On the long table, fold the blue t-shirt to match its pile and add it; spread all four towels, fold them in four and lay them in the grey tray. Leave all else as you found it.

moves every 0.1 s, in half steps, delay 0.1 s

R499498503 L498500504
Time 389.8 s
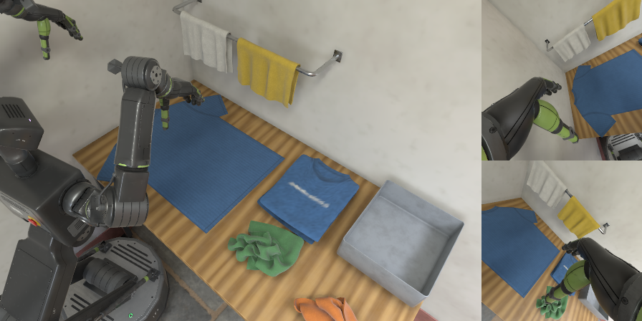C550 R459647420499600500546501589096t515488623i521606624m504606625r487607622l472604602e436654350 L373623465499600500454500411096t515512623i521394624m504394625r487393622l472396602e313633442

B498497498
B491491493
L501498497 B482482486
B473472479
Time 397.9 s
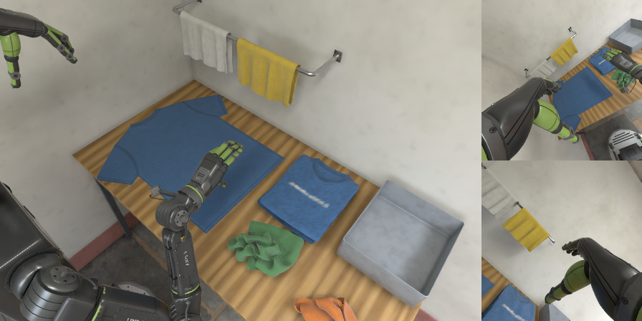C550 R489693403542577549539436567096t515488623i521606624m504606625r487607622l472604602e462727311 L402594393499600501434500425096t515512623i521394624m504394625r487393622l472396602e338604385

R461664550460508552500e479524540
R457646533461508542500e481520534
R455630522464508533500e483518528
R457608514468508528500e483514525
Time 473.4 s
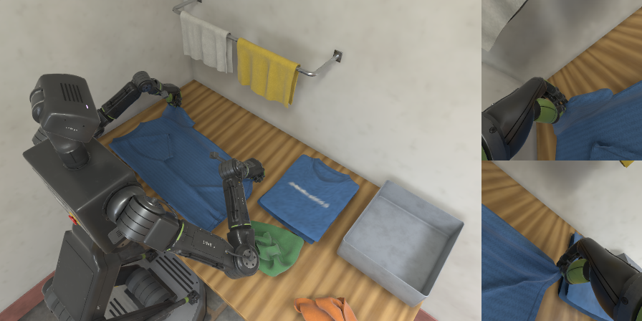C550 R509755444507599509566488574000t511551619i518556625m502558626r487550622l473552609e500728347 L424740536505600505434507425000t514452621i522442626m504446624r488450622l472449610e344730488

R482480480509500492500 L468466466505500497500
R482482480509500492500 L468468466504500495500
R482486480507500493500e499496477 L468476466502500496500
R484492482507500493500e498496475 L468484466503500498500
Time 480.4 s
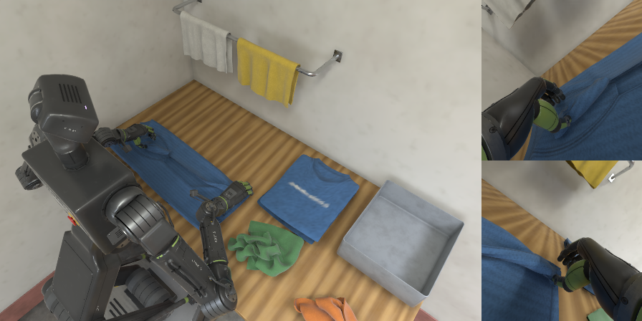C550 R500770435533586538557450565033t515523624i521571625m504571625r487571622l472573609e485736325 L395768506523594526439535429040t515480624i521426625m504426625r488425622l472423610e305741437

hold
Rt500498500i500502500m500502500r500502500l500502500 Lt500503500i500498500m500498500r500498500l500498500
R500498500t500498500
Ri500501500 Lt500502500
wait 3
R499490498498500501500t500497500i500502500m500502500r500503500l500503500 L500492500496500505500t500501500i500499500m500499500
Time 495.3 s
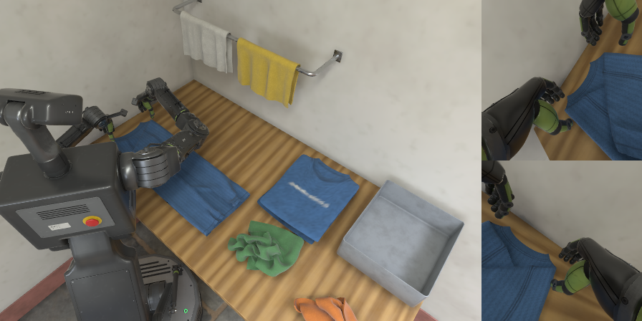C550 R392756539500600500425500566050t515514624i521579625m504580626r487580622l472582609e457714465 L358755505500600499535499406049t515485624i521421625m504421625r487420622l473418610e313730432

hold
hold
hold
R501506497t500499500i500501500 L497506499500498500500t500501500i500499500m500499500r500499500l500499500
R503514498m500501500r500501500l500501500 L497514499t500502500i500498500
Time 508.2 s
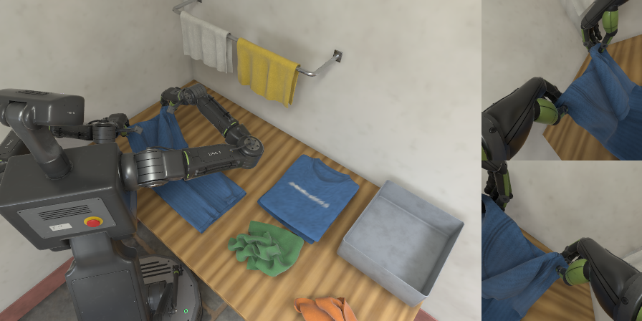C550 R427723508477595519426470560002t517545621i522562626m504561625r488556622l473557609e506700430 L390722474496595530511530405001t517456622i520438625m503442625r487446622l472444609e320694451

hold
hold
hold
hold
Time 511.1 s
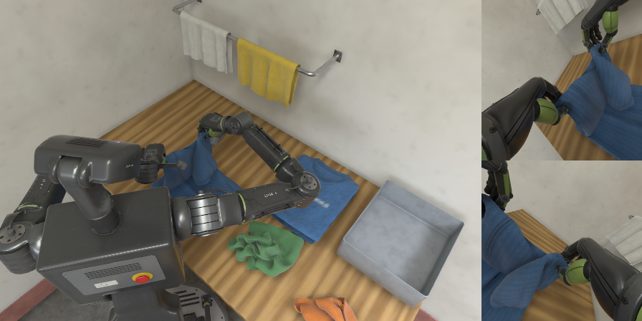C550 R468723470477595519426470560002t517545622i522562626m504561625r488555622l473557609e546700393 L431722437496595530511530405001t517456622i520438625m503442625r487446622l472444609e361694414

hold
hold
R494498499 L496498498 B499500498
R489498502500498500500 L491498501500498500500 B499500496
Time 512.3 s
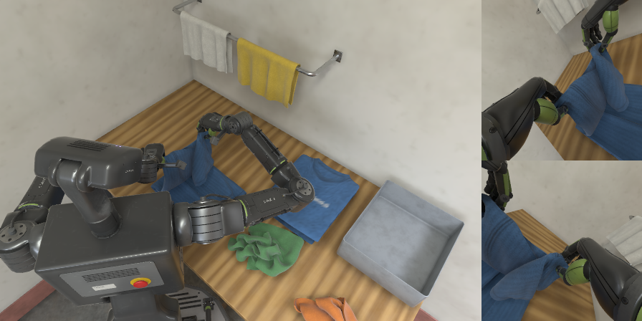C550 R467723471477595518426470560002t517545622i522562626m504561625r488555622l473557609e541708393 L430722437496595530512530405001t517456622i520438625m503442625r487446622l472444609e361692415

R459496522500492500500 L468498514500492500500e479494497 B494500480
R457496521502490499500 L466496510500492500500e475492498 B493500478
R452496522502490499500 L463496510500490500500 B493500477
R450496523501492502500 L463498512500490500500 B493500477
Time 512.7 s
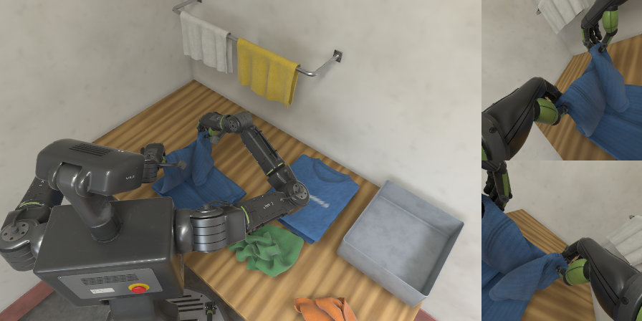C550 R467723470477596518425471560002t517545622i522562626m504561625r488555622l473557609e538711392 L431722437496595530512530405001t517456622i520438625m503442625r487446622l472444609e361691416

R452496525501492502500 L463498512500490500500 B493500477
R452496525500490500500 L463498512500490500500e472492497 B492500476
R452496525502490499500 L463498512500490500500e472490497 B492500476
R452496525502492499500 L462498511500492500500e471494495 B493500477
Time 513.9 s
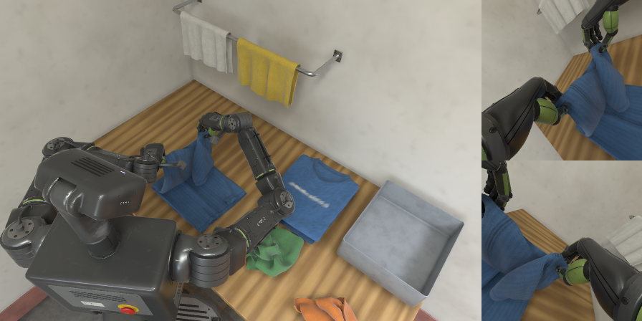C550 R468723470477596518426470560002t517545622i522562626m504561625r488555622l473557609e526710385 L431721437496595530512530405001t517456622i520438625m503442625r487446622l472444609e361689418

R473498513502496499500 L477498505 B496500487
R479496509502496499500 L481496503500496500500 B497500489
R481496508500496500500 L486498504500496500500 B497500492
R487498506 L491498504e494494499 B498500494
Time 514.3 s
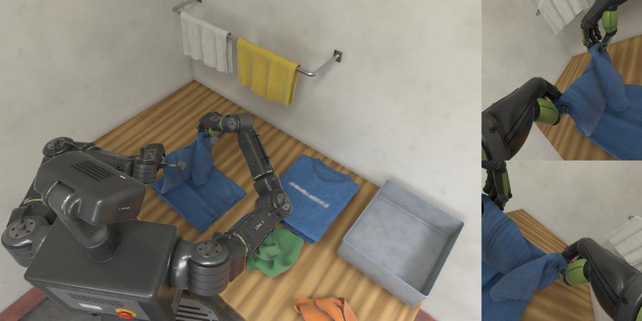C550 R468723470477595519426470560002t517545622i522562626m504561625r488555622l473557609e524710384 L431722437496595530511530405001t517456622i520438625m503442625r487446622l472444609e362689418

R491498501 L493498500500498500500e497492499 B499500496
R496498501
hold
L499498498
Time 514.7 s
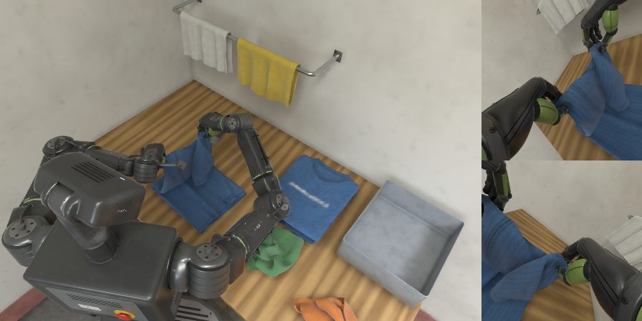C550 R468723471477595519426470560002t517545622i522562626m504561625r488555622l473557609e524709383 L431722437496595529511530405001t517456622i520438625m503442625r487446622l472444609e362688418

hold
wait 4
R503504493 L505504492500502500500
R508510487 L510510486500504500500e508494502
R512514485500498500500 L514516481500506500500e509482503
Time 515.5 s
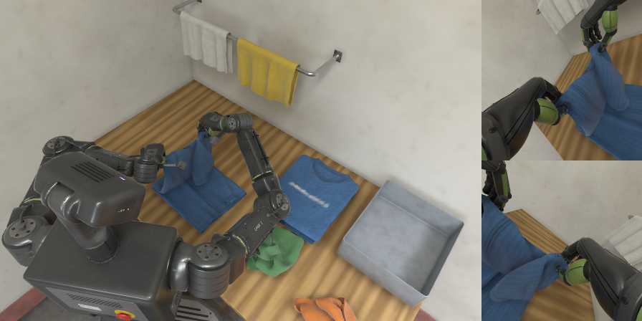C550 R468725469477595519426470561002t517545622i522562626m504561625r488555622l473557609e525710382 L432723436496596529510530405001t517456622i520438625m503442625r487446622l472444609e362688418

R512514485 L514516481502506499500e508474505
R512518482 L514518481502506499500e514480503
R514520481 L515520478500508500500e514482503
R515520483503498501500 L516524477500508500500e514496503
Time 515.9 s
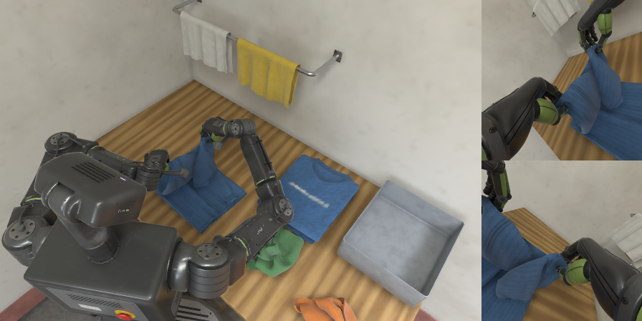C550 R472729466476595519426470560002t517545622i522562626m504561625r488555622l473557609e528713379 L435727432498595530505530405001t517456622i520438625m503442625r487446622l472444609e365683419

R514526481 L516528477500508500500e516508502
R517530482500498500500 L518530476500510500500m501510496
R516530480 L518530476502510499500
R516534480500498500500 L518534476502510499500
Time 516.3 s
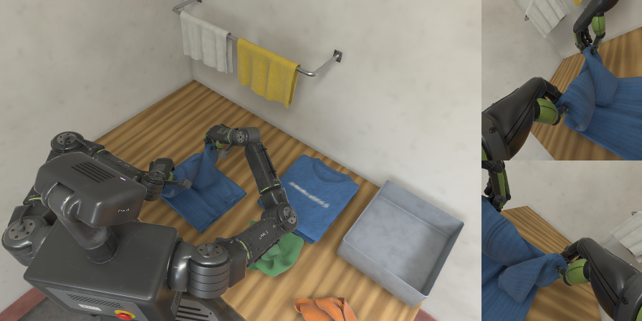C550 R475736462476595519425469558002t517545622i522562626m504561625r488555622l473557609e530717374 L440734427500595531498531405001t518456622i520438625m503442625r487446622l472444609e369686419

R516534480 L518536476500510500500
R514536481500496500500 L516536477500510500500
R515534483 L516534480500510500500
R512534485500498500500 L514536481500508500500e513516498
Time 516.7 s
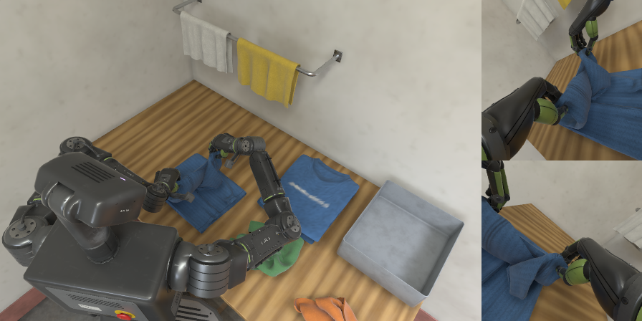C550 R479744459475595518424469557002t517545622i522562626m504561625r488555622l473557609e532721369 L444742423503595531491531405000t518456622i520438625m503442625r487446622l472444609e373692418

R510534486 L512534482500508500500e513514498
R510532486500498500500 L511530483499508498500e509516496
R508528487 L507530486499508498500e505516497
R506524491500498500500 L507526488502506499500
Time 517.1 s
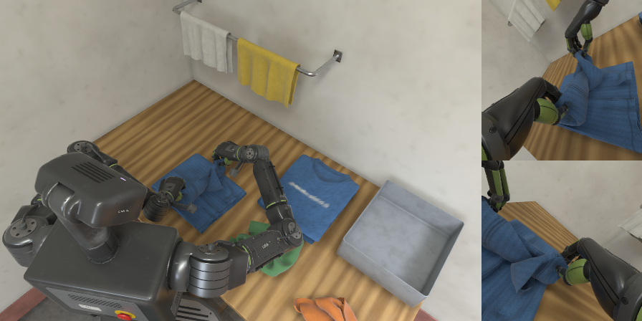C550 R481750456475595518423469556002t517545622i522562626m504561625r488555622l473557609e533723365 L447749420504595530486531406000t518456622i520438625m503442625r487446622l472444609e376695418

R506526491 L505526490500506500500
R505522492 L506522491500506500500
R505520492 L505518492500504500500
R501510494 L503510493
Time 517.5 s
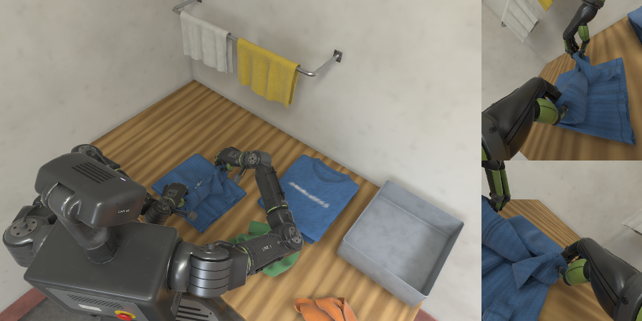C550 R483756455475595518423469555002t517545622i522562626m504561625r488555622l473557609e533726363 L448755418506595531482531407000t518456622i520438625m503442625r487446622l472444609e377698417

hold
hold
hold
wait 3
R501502497 L499502496
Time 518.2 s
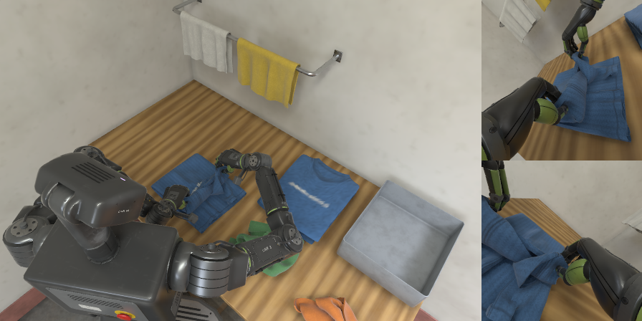C550 R483757454475595518423469555002t517545622i522562626m504561625r488555622l473557609e533726363 L449756417506595530482531407000t518456622i520438625m503442625r487446622l472444609e377699417

R503506493500498500500 L505506492
R506510491 L506510491
R506510491 L506510491
R506510491501500497500 L506510491
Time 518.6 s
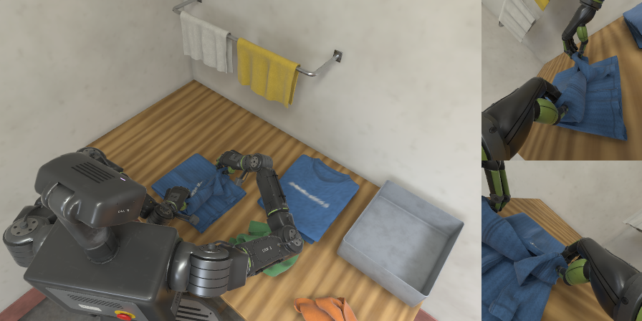C550 R484759453474595518422469555002t517545622i522562626m504561625r488555622l473557609e534727361 L450758416506595530482531407000t518456622i520438625m503442625r487446622l472444609e379701417

R508510490 L508510490
R508512490 L508512490
R510512489 L507512488500502500500
R511514488 L508514487e514508496
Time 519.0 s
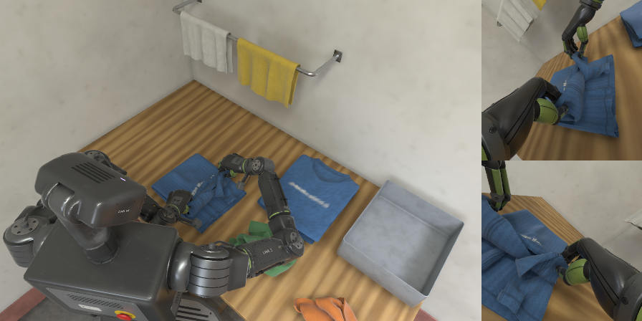C550 R487762451475595518422470555002t517545622i522562626m504561625r488555622l473557609e534727359 L452761414506595530481531407000t518456622i520438625m503442625r487446622l472444609e382703416

R511518488 L511518488e518508495
R511518488 L511520488
R511516488t502525487i498480493m500490496 L508516487t501475487i500520493m501509496
R508510490t501518491i498484494m500492496 L505510492t500482492i501515495m501506497
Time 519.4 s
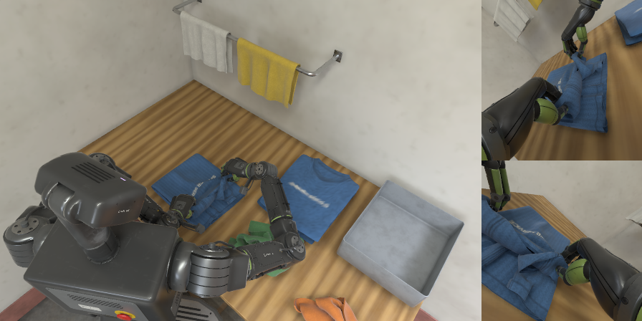C550 R489766449475595518422469554002t517545622i522562626m504561625r488555622l473557609e535729356 L455765412506595530481531407000t518455622i520438625m503442625r487446622l472444609e386706414

Rt501516493i498485495m500493497 Lt499485494i501514496m501506498
Rt500510496i499489496m500494498r500501500l500501500 Lt499491496i501511496m501504498r500498500l500498501
Rt499498500i500494498m500498499r500504500l500504500 Lt497502500i500505498m500500499r500495500l500495501
Rt499490502i500499499m500501500r500506500l500506500 Lt496510502i500501500m500497500r500493500l500493500
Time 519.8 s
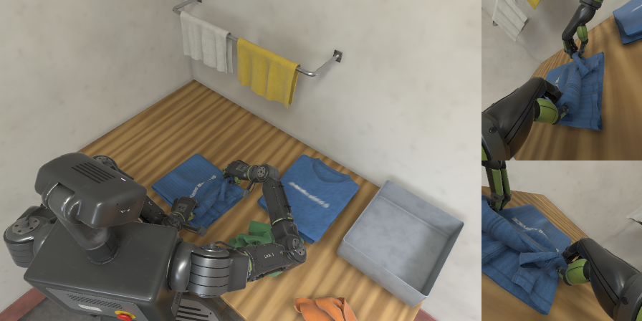C550 R490767448475595518422469555003t516543622i521561626m504560625r487557622l472558609e535729356 L455766412506595530481531407002t518458622i521439625m504442625r487444622l472442610e386706414

Rt499489502l500506500 Lt496511502
Rt499490502i500501500 Lt497510502m500497501
Rt499490501i500504501m500504500r500505500l500505500 Lt499508500i500497499m500495500r500495500l500495500
Rt500495500 Lt500504500
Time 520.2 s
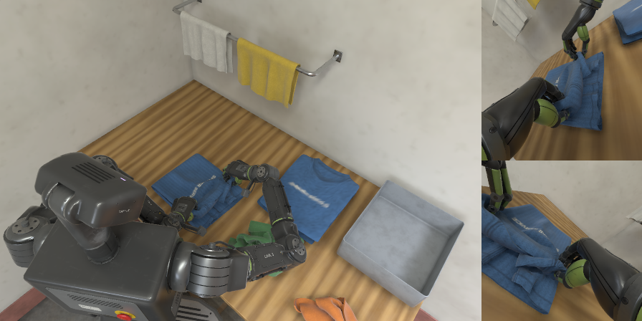C550 R490767448475595518422469555015t515531625i521561625m504562625r487561622l472564609e535729356 L455766412506595530481531407015t515468625i521439626m504439625r487439622l472437609e386706414

Rt500499500i500503500 Li500497500
Rm500501500
Rt500498500i500504500m500503500r500503500l500504500 Lt500503500i500496500m500497500r500496500l500496500
Rm500503500 Lm500497500
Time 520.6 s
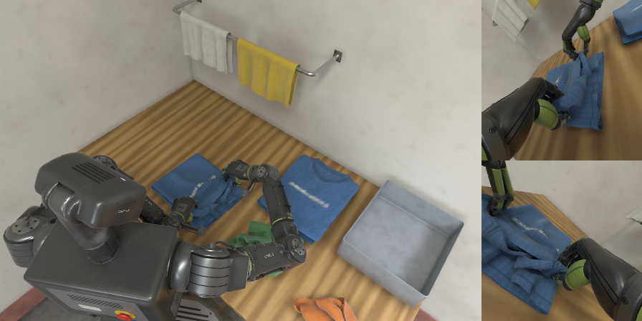C550 R490767448475595518422469555022t515528625i521565625m504565625r487566622l472568609e535729356 L455766412506595530481531407022t515472624i521435625m504434625r487434622l472432609e386706414

Li500497500
hold
Rt500496500i500504500m500504500r500504500l500503500 Lt500504500i500496500m500496500r500497500l500497500
Rl500503500
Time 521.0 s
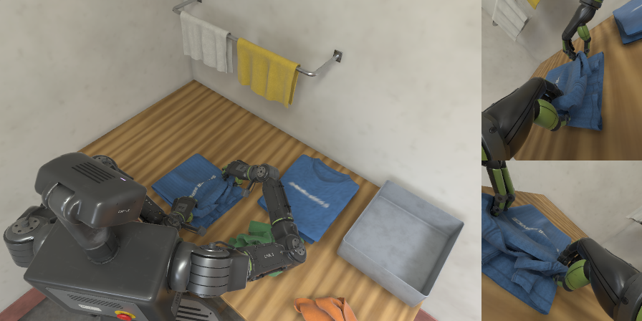C550 R490767448475595518422469555030t515524625i521570626m504570625r487570622l472572609e535729356 L455766412506595530481531407030t515476624i521430625m504430625r487430622l472428609e386706414

hold
hold
Rt501497500i500503500m500503500r500503500l500503500 Lt501503500i500497500m500497500r501497500l500497500
L499496498
hold
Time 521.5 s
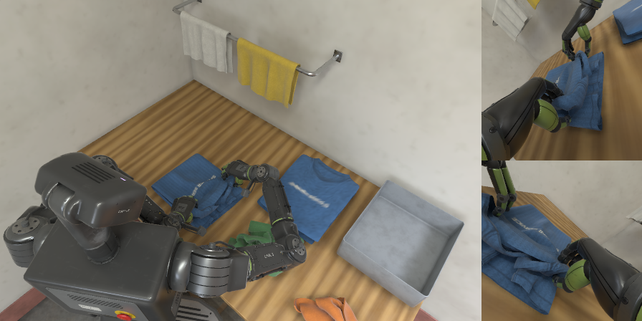C550 R490767448475595518422469555037t515521625i521573626m504573625r487573622l472575609e535729356 L455766412506595530481531407036t515479624i521427625m504427625r487427622l472425609e386706414

Rt500499500
Rt500497500i500502500m500502500r500502500l500503500 Lt500503500i500498500m500498500r500497500l501497500
R499496498
Li500498500
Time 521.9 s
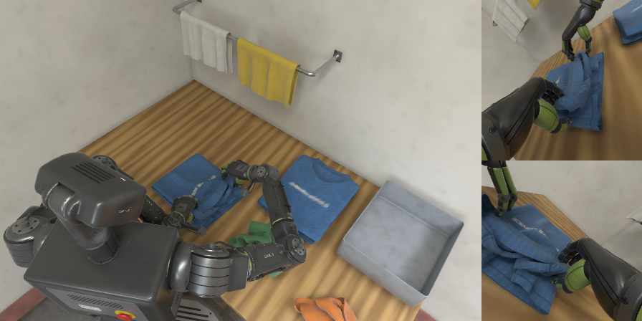C550 R490767448475595518422470555042t515518625i521575626m504576625r487576622l472578609e535729356 L455765412506595530481531407042t515482624i521425625m504424625r488424622l473422609e386706414

Ll500499500
Rt500497500i500503500m500503500r500503500l500502500 Lt500503500i500497500m500498500r500498500l500498500
Li500498500
Rt500498500 Lt500502500
R496496498
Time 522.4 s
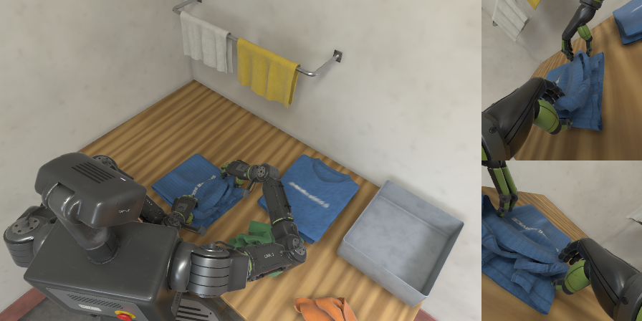C550 R490767448475595518422469555049t515515624i521579626m504579625r487579622l472581609e535729356 L455765412506595530481531407048t515485624i521422625m504422625r488421622l473420609e386706414

Rt500498500i500502500m500502500r500502500l500502500 Lt500502500i500498500m500497500r500498500l500497500
L496496498
hold
R499496498
hold
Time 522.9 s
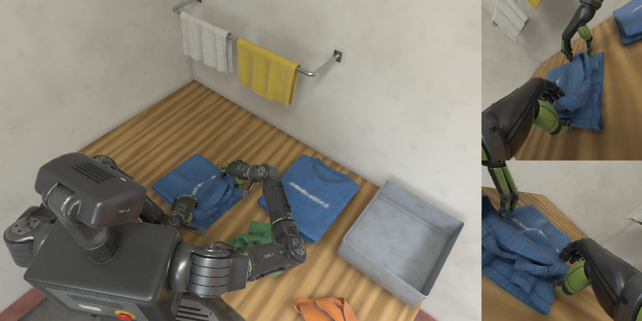C550 R490766448475595518422469555052t515514625i521580626m504581625r487581622l472582609e536729356 L455765412506595530481531407052t515486624i521420625m504419625r488419622l473417609e386706414

hold
L499498498
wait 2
R497484499499502498500 L497484499499500498500
R497472499m500499500 L497472499497500499500m500501500l500501500
R494466499498504497500 L497466502496500501500
R493468500498504497500t500501500i500499500r500499500 L497468502e495478508
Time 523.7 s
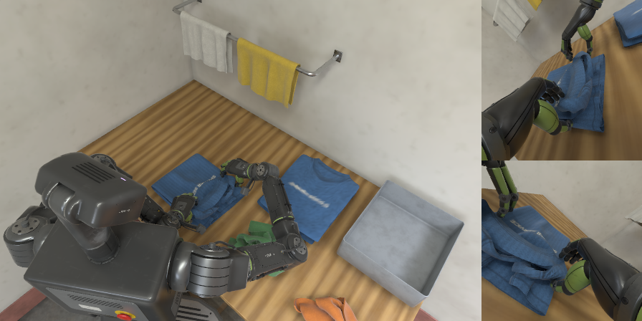C550 R490762448477596517423471556052t515513624i521580626m504580625r487581622l472582609e537727356 L455761412506596528481529406051t515486624i521420625m504420625r488419622l473418609e385704415

R494468502498504497500 L497470502496500501500e495476508
R494472502498506497500 L498472504496500501500t500498500r500501500
R492478503495506496500 L497476507496500501500t500499500i500501500
R489484505495506496500r500496500l500495500 L494484506496498501500i499500500r500504500l500503500
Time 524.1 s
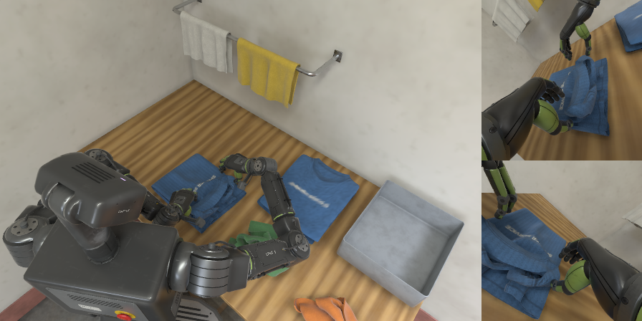C550 R489757449480597516424475560051t515514625i521579626m504580625r487580622l472582609e538724358 L455755413505597525481526405050t515486624i521420625m504420625r488420622l473418609e383700416

R484490508498506497500t500507499i500496499m500498499r500494500l500493500 L490492511494496499500t500493500i500504500m500502500
R479496511497508495500t500505500i500495500m500495500r500495500l500497500 L488496518493492500500t500495500i500504500m500505500r500505500l500504500
R470498517497510495500t500505500i500495500l500498500 L484498527494490502500i500505500r500504500l500504500
R462498522495510496500t500503500i500495500m500496500r500495500l500496500 L479500533494490502500t500496500i500505500m500505500r500506500l500505500
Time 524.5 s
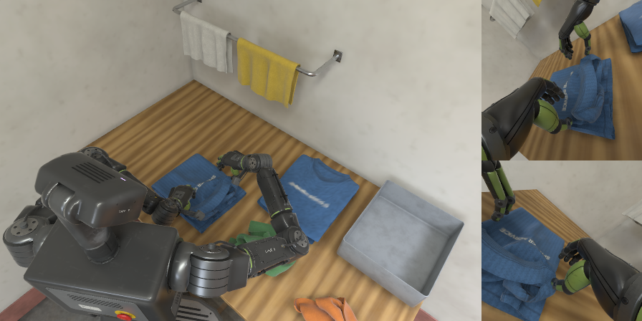C550 R486756451484598514427479564042t515519624i521576625m504577625r487575622l472577610e536724362 L453754416504598521485522404042t515481624i521424625m504423625r488424622l473421609e380699417

R459500525494510494500t500504500i500495500m500495500 L475502538493490500500i500504500m500505500l500505500
R457500526496510493500t500504500i500495500m500495500r500494500l500496500 L476502540493490500500t500496500i500504500m500505500r500506500l500505500
R462502522496510493500t500504500i500495500m500495500r500495500l500495500 L477504534491490501500t500496500i500504500m500505500r500505500l500505500e473490503
R470508517494510494500t500504500i500495500m500495500r500494500 L479508526493492500500t500496500i500504500m500505500r500506500l500505500
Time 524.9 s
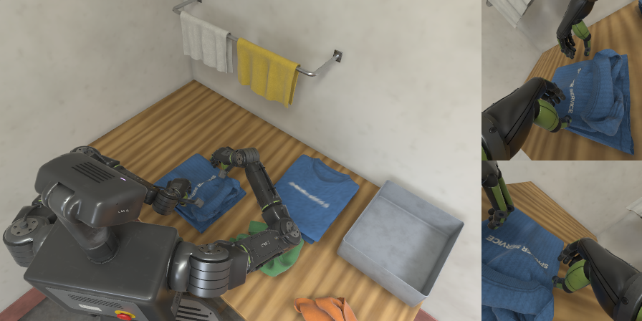C550 R477757458489599511431485571031t515523624i521569625m504570625r487568622l472572610e530723369 L448756425502599515493515401032t515477624i521430625m504430625r488432622l473428609e373698417

R479526511494508494500t500504500i500495500m500495500l501495500 L483524518493494500500t500496500i500504500m500505500l500505500
R482542509497508495500t500504500i500495500m500495500r500495500l501494500e480506513 L485542514493496500500t500496500i500504500m500505500r500505500l500505500
R486548507497508495500t500504500i500495500m500495500 L489548512493496500500t500496500i500504500m500505500l500505500
R490542507495506496500t500504500i500496500m500495500l500496500 L489542509493496500500t500495500i500504500m500505500r500503500l500504500
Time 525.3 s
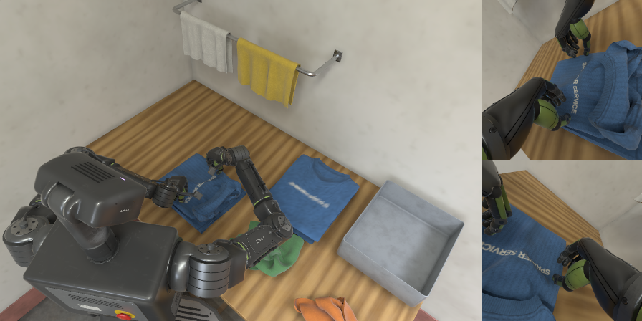C550 R474765460494600507436491576021t515528624i521563626m504564625r487562622l473565610e525725372 L445764429501600509497509400022t515472624i521434625m504436625r488438622l473435609e370701416

R494528502496504498500t500504500 L493526504t500495500i500504500
R501510497498504497500t500501500m500499500r500497500l500497500 L501510497497502499500t500499500i500501500m500501500
R506500491t500510497i500494498m500497499r500494500l500494500 L506500491498504501500t500492498i500504499m500503499
R511496488t501517495i500490497m501495498r500493500l500494500 L510496486498506501500t500498500i500502500m500501500
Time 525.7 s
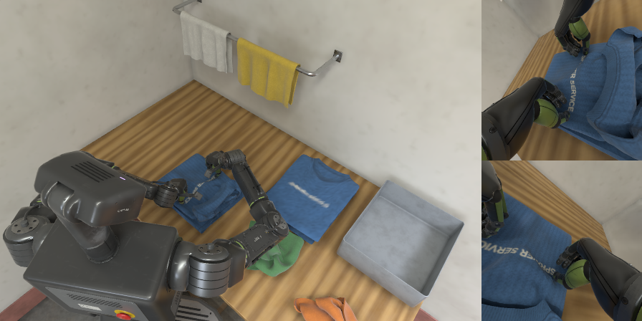C550 R474769460496600505437494578013t515532624i521559625m504561625r487559622l473561610e524725372 L445768429500600506496506400014t515468624i521438625m504439625r488439622l473437609e370703416

R516498485t501516495 L515496483500506500500t500494498i500503499m500502499
R520498480499500498500t501508498 L520498480499506498500t501491497i500505499m501502499e520498501
R523498477t499490504i500507502m500503502r500506499l500505500 L522498476t500502501i500500501m500499501
R525496476l500506500 L522498476500504500500m500498501
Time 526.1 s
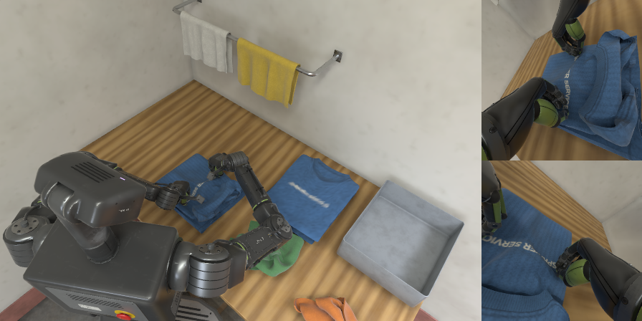C550 R478769456497600504437495578000t516542622i521555624m505557624r487555622l472558610e528726369 L449767425501600506492506400003t516460622i521442624m504442624r488439622l473437609e374703416

R520496480t499491503 L519498478498504501500t499507502
R510498489t500494501 Li500499500
hold
R497498499499500498500t500496500 L497498499
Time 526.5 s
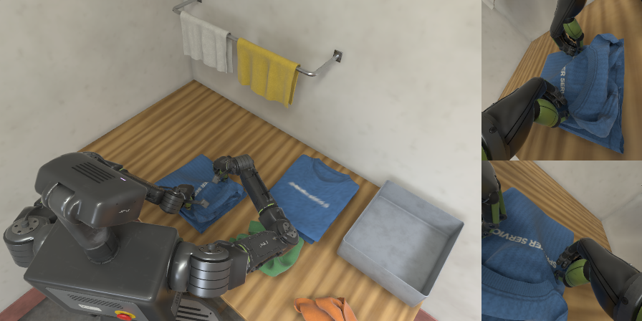C550 R481769454496600504437494578011t515534624i521560625m504560626r487561621l472563610e530726366 L452767422500600505490505401012t515467624i521440626m504439625r488439622l473437609e376704416

hold
hold
hold
hold
R498486497t499499501 L499490498
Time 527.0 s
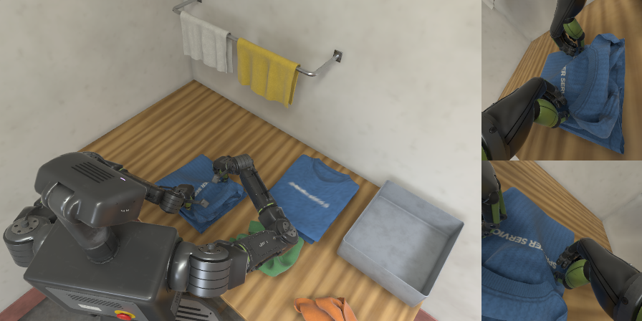C550 R481769454497600504437495578013t515532624i521560625m504560626r487561621l472563610e530725367 L452767422501600505490505401012t515467624i521440626m504439625r488439622l473437609e376704416

R498476494499500498500 L502482499498502501500
R500476493t499500501 L503482498
R502484492t500502500 L506488494499502498500
R506492491 L508494490499502498500
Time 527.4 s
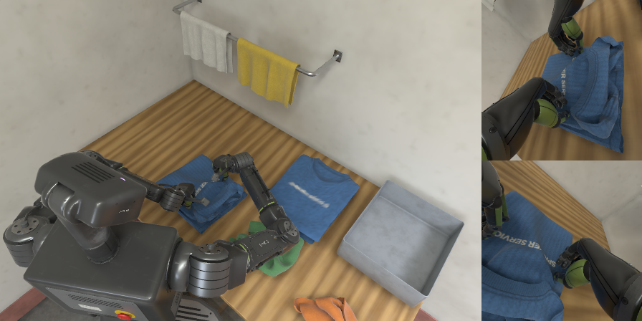C550 R481765453498600503437496578014t514531625i521560625m504560626r487561621l472563610e532724367 L453765422500600504489504401012t515467624i521440626m504439625r488439622l473437609e377702416

R511496488499500498500 L510498486498504501500
R515498483 L515500483
R520498480 L519498478500502500500
R527498475 L523498473500504500500
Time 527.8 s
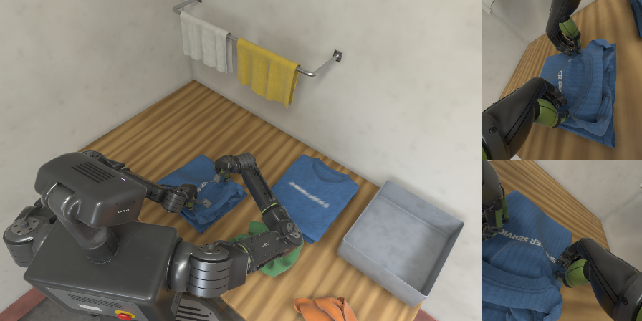C550 R485765450498600503437497578012t515533625i521560625m504560626r487561621l472563610e535724363 L456764418500600503487503401012t515467624i521440626m504439625r488439622l473437609e381703416

R531498470 L528498470
R532498469497500499500 L533498466500504500500e537502495
R534498468 L534498464499504498500e539500494
R536498467 L532498465497504499500e537506490
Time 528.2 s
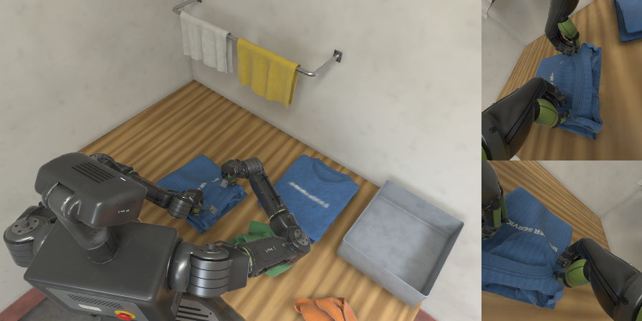C550 R493765443499600502437498578012t515533625i521560625m504560626r487561621l472563610e540722357 L464764412500600502484502401012t515467624i521440626m504439625r488439622l473437609e389704414

R536498467499500498500 L532498465498506501500e533522485
R535500465 L534498464500506500500e532534479
R536500464 L534500464500504500500e531540475
R539500465499502498500 L534502464499504498500e532540472
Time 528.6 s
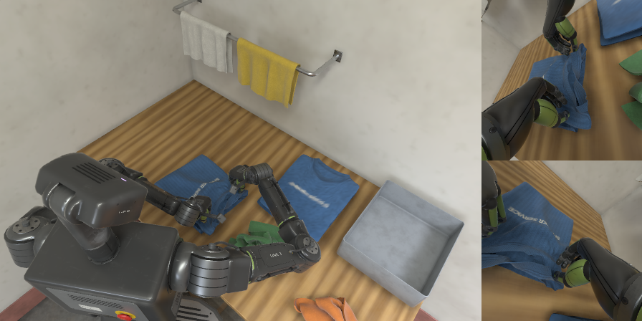C550 R501765436499600501437498578012t515533625i521560625m504560626r487561621l472563610e546720349 L471764404500600501480501402012t515467624i521440626m504439625r488439622l473437609e396710410

R537500466 L533504466499506498500e529538471
R534500468 L528502470500506500500e526536471
R527500473 L524500475498504501500e523532473
R520500480499502498500 L517500479498504501500e516526477
